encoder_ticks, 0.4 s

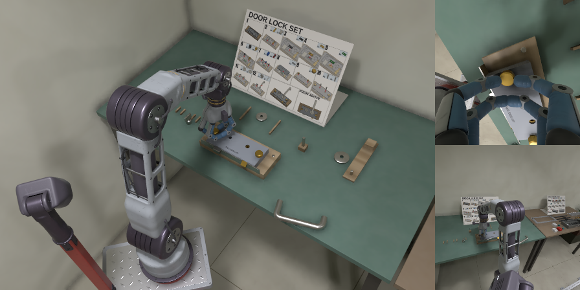R joints 38 7 116 2 63 28, 641 -244 64, -6 8 -100, 39 -91 -10, 18, tips 17 -16 132, 18 17 129, -18 5 129, -18 -5 129. Torso joints 186. Base. Camera -295 -185 1143, 64 -3 -77, -17 -98 -10
2480,2126,3365,2066,2764,2365,18,17,-16,132,18,17,129,-18,5,129,-18,-5,129,186,0,0,2048

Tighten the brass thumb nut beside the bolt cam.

2458,2116,3379,2065,2761,2987,3,19,6,113,18,-10,111,-18,-21,107,-18,21,106,185,0,0,2048
